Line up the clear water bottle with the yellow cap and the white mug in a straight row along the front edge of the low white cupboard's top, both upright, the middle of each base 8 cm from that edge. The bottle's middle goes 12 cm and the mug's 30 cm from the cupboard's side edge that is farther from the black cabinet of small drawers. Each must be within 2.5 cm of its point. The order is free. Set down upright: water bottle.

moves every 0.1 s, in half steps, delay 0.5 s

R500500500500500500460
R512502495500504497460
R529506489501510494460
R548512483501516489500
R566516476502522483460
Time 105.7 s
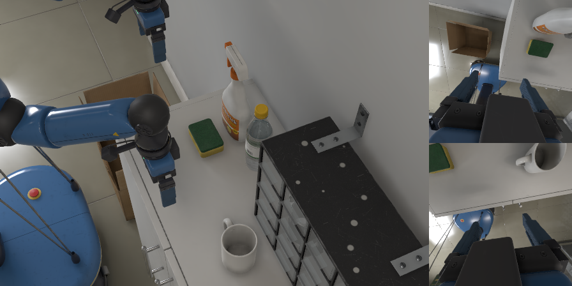C553 R472762419500600500538500408094e398726436 L465752513500600500538500408094e389710529

R571518473503526482467
R572516474502528480500
R572518474502528480500
R569520474503528479500
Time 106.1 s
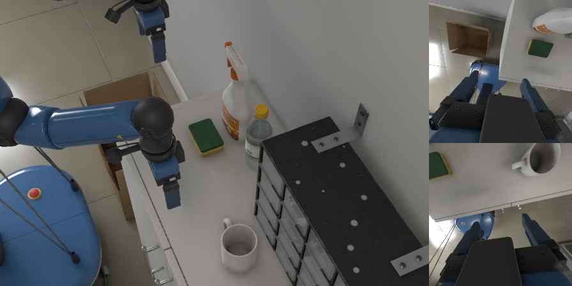C553 R479763417504600500532499405077e401725435 L465752513500600500538500408094e389710529

R569524474502528477500
R568528475502528480500
R554530481502524483500
R539530488500518487500
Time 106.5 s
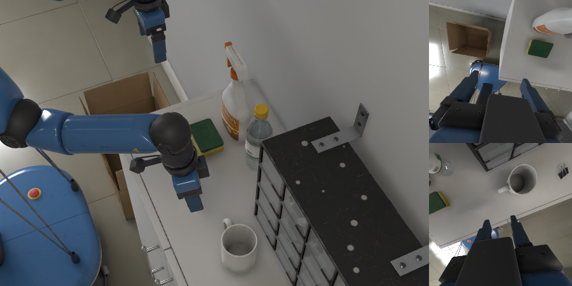C553 R496768411520598500509498400044e408723432 L465752513500600500538500408094e389710529

R522524495499510493500
hold
R500500500
hold
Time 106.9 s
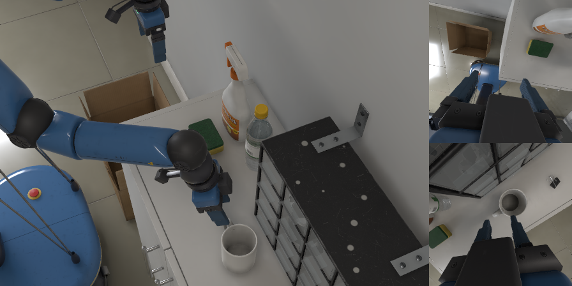C553 R509774406531595497491500400044e413720430 L465752513500600500538500408094e389710529

hold
R503504500500504497500
R506512501499510496500
R508522501499518496500
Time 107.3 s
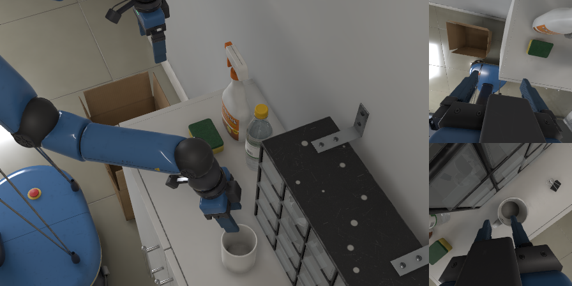C553 R511777406534594495487500401044e415719430 L465752513500600500538500408094e389710529

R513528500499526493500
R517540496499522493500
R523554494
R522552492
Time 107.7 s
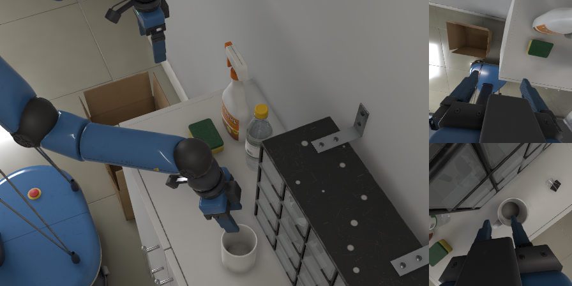C553 R512779406535593493481500402044e414720430 L465752513500600500538500408094e389710529

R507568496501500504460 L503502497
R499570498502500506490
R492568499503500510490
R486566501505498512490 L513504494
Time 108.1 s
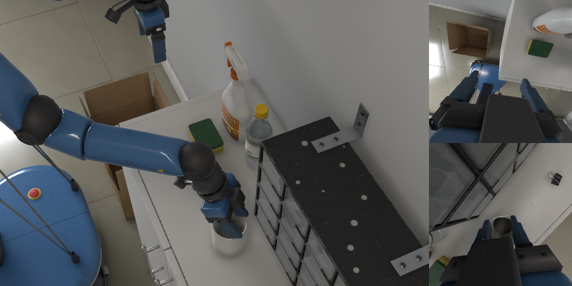C553 R518784404539591488469500405043e418718430 L465752513500600500538500408094e389710529

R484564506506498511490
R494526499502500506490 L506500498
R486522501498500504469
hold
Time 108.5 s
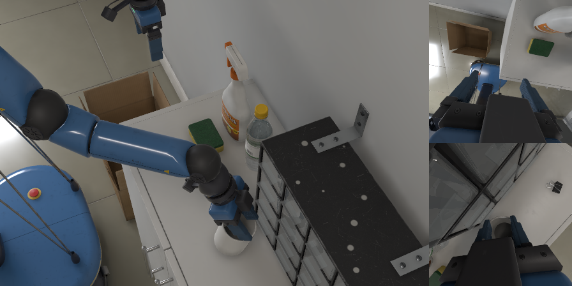C553 R519787403540590486469499405033e422715429 L464752513500600500538500408094e389710529

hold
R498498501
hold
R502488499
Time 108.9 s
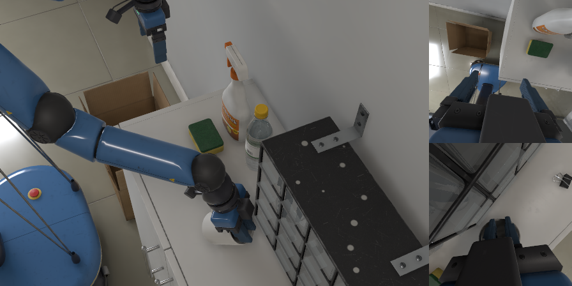C553 R519794404537592488469500405000e423715429 L466752513500600500538500408094e389710529

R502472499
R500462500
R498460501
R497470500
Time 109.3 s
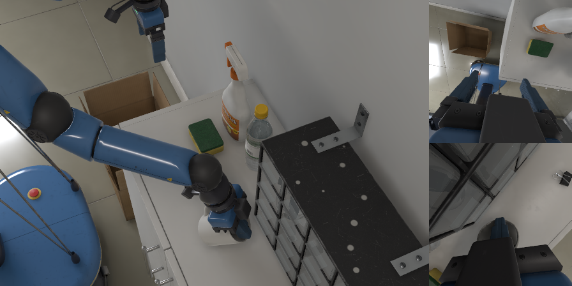C553 R518793404537592488470500405000e422715429 L465752513500600500538500408094e389710529

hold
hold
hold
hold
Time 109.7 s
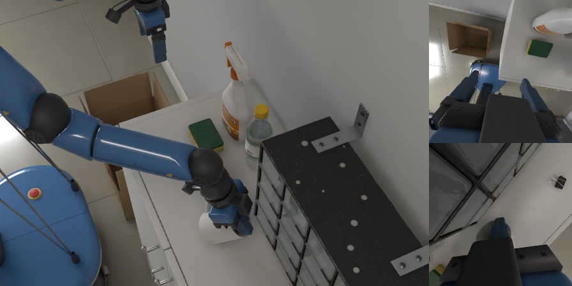C553 R518785404538592488470500405000e420717430 L465752513500600500538500408094e389710529

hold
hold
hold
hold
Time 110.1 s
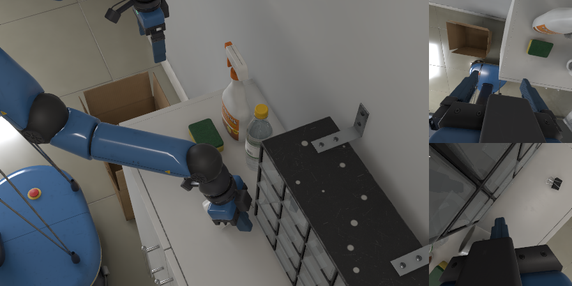C553 R518785404537592488470500405000e420717430 L465752513500600500538500408094e389710529

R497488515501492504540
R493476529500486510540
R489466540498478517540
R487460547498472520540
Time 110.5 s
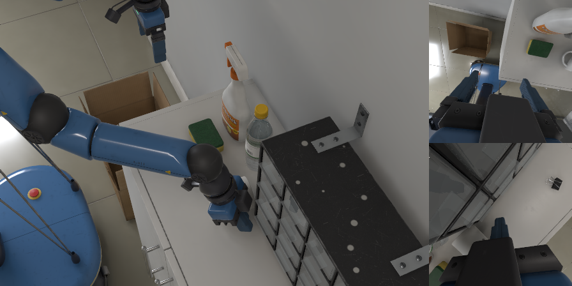C553 R518784404537592488470500405000e420717430 L465752513500600500538500408094e389710529

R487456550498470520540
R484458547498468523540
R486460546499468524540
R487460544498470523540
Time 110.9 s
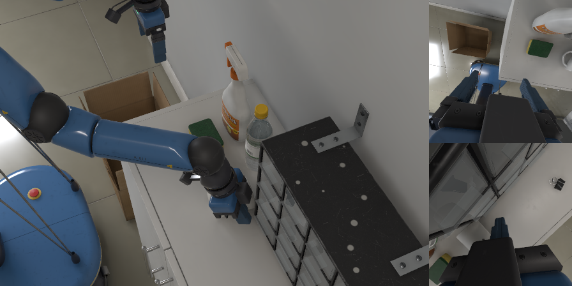C553 R516779411530595492482497402002e420717431 L465752513500600500538500408094e389710529

R487458547498468523540
R487456547499470521527
R488462541500478516500
R489472530499484511500
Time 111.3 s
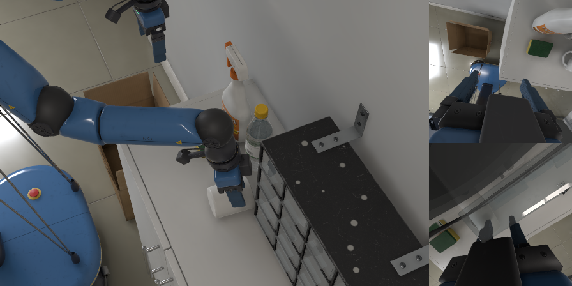C553 R514771420518598496504495400052e424715434 L465752513500600500538500408094e389710529

R493486516499492508500
hold
hold
hold
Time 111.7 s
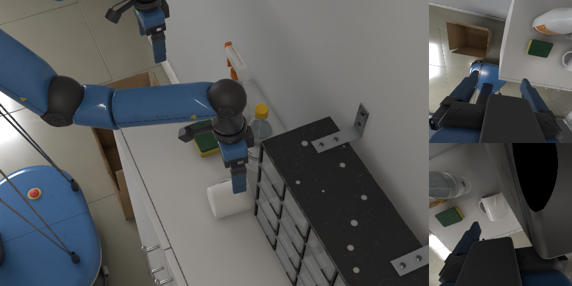C553 R511762430504600497525496403094e429711437 L465752513500600500538500408094e389710529

R500502500 L500504500
R500514500e499516498 L498516501e500516500
R500530500e499534498 L498530501e500534500
R500544500e499544498 L500544500e500544500
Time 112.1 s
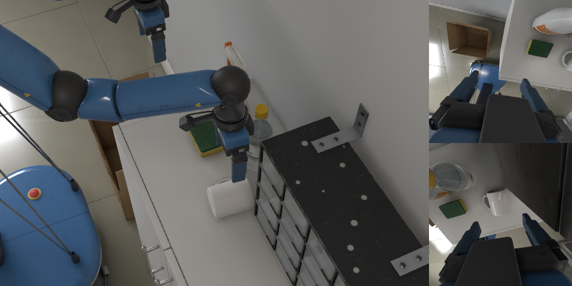C553 R510760432501600496529496404094e430710438 L465752513500600500538500408094e389710529

R500552500e497544500 L502552499e498544501
R500550500e497542500 L500550500e498542501
R500542500e499540498 L500542500e500540500
R500536500e500540500 L500538500e500540500
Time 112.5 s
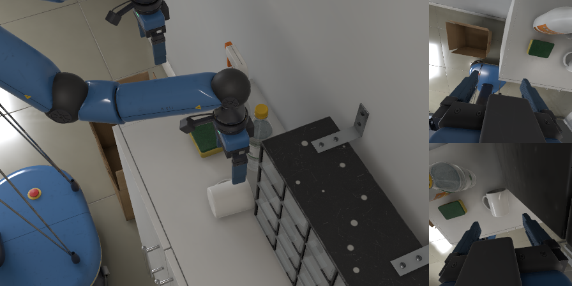C553 R510765432501600497529496404094e430714438 L465757513500600500538500408094e389713529

R500538500e499542498 L497538500e500540500
R500536500e499542498 L497536500e500540500
R500526500e500540500 L500526500e503538500
R500512500
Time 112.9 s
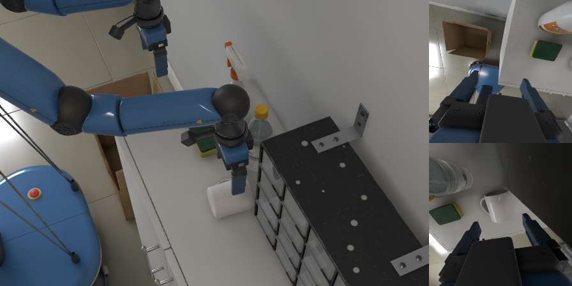C553 R510775432501600497529497404094e430723438 L465767513500600500538500408094e389723529

L500500500
hold
R497500500
hold
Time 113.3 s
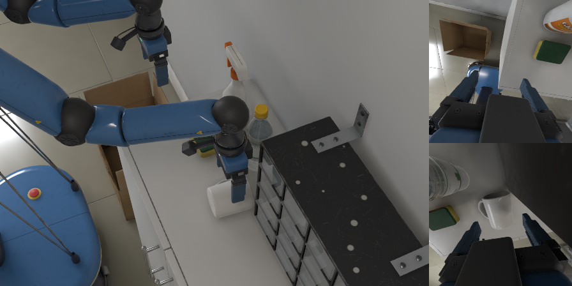C553 R510783432501600497529496404094e430732438 L465775513500600500538500408094e389732529

R500504500
R501520502503498500500
R501538502
R500554500503500500500 L500500500
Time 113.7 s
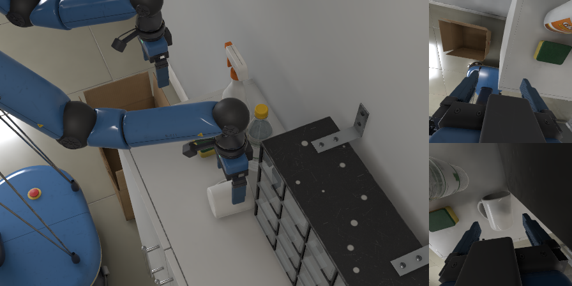C553 R510782432501600496529496404094e431733438 L465775513500600500538500408094e389732529

R500562500
R500554500
R500540500502500499500
R500532500
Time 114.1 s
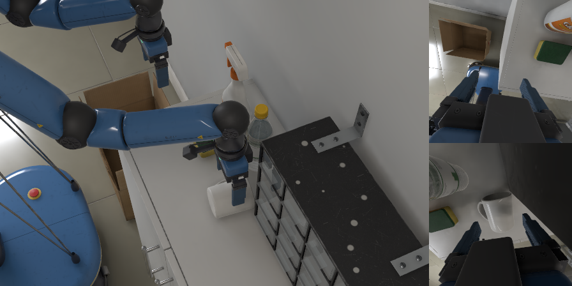C553 R511787432501600498530498405094e431733438 L465775513500600500538500408094e389732529

R500526500
R498516501
hold
hold
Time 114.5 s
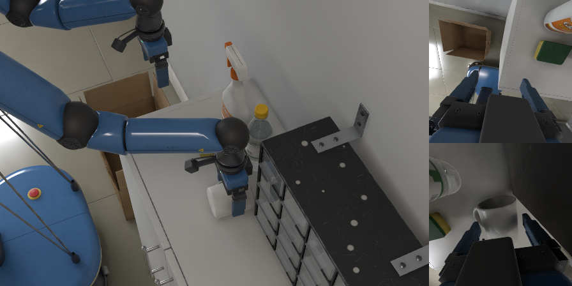C553 R511799432500600499529499404094e431732437 L465775513500600500538500408094e389732529

R500498500500500500460
R499498498500500500460
R499498498500500500460
R500500500
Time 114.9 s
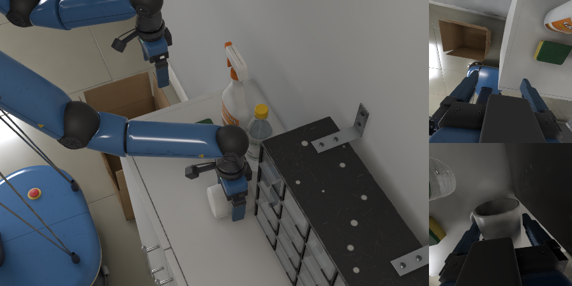C553 R511803432501600499529499404094e431732437 L465775513500600500538500408094e389732529

R500500500500500500460
R500500500500500500460
R500496500500500500490
R496482501500500500490
R494464502500500500490
R490456503
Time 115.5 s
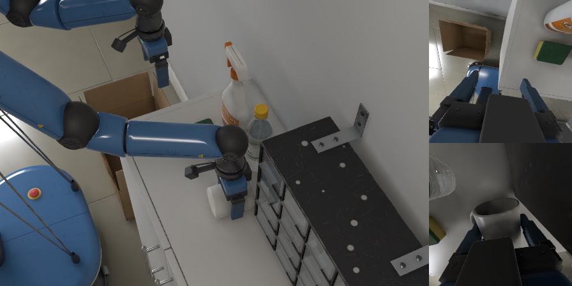C553 R511802432501600499529499404078e431732437 L465775513500600500538500408094e389732529

R488458505
R491474502
hold
R500498500
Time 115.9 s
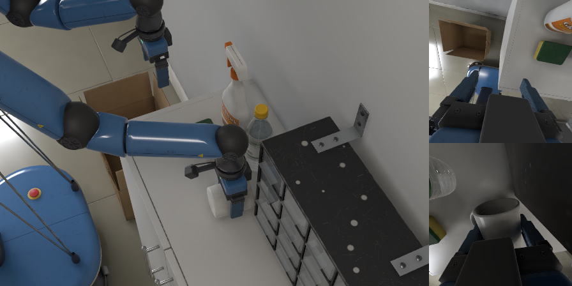C553 R510800432500600499529499404078e430733437 L465775513500600500538500408094e389732529

hold
hold
hold
hold
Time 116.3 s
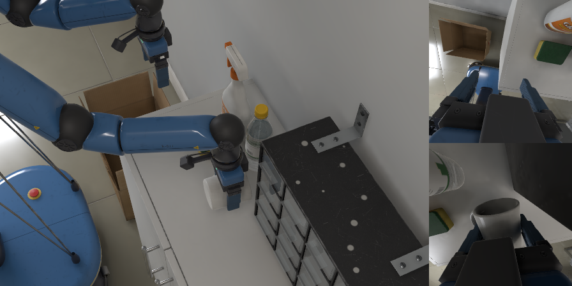C553 R508794433501600499529499404078e428734438 L465775513500600500538500408094e389732529

hold
R498492501502500493500
R497486503506498485500
R490484503511498475500
